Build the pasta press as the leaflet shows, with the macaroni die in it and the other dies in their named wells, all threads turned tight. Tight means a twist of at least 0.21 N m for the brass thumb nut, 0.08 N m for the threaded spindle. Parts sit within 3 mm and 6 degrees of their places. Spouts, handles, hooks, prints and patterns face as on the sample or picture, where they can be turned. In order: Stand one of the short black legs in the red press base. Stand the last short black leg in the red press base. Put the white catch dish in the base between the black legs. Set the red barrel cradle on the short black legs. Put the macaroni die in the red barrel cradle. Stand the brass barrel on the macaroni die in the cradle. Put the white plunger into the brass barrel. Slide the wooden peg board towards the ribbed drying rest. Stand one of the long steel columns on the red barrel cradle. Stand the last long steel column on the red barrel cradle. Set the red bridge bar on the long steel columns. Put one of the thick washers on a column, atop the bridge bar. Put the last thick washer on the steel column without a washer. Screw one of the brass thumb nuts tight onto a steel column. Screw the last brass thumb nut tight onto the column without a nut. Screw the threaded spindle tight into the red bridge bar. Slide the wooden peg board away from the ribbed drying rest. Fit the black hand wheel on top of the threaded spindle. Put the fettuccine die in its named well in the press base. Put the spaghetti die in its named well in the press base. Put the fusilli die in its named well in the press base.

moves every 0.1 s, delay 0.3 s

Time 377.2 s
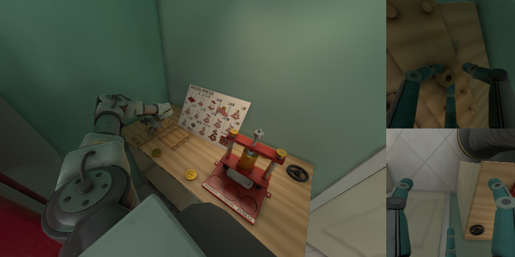C540 R618597244500600500459500591142t500418647i571541647m429541647e634557178 L428635418443577530432436536040t500534646i522488648m478488648e426557349 E544539

Lm517504495
hold
Lm518503494
hold
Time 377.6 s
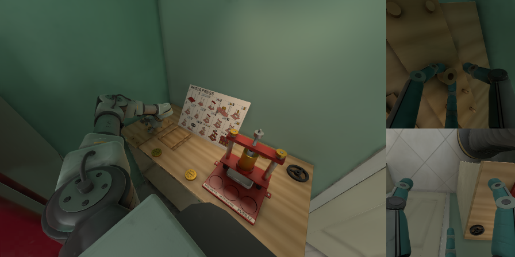C540 R618597244500600500459500591142t500418647i571541647m429541647e634557178 L428635418443577529432436536036t500534646i521492650m480492650e426557348 E544539

hold
L500497508e512500506
L500497518e521503510
L500497529501500500500e530505512
L500497535
L500497538
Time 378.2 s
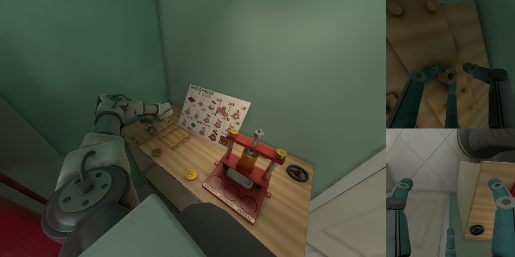C540 R618597244500600500459500591142t500418647i571541647m429541647e634556178 L428635419443577529432436536036t500534646i521492650m480492650e426557349 E544539

L500497537
L500497532
L500497526
L500497516
